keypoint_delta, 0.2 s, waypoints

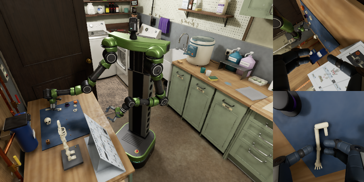R -799 1044 1222, 0 100 -2, 18 -1 -98, 24, tips 0 -21 129, 12 20 130, -12 20 130. L -240 924 1012, -95 29 7, 19 77 -60, 40, tips 0 29 129, 12 -28 131, -12 -28 131. Base. Camera 1069, 1 55 83, 100 -2 0

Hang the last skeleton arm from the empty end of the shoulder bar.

R499516499503499492500500511t500504500i500496500m500496500 L501500500t500500500i500499500m500500500 B500500500
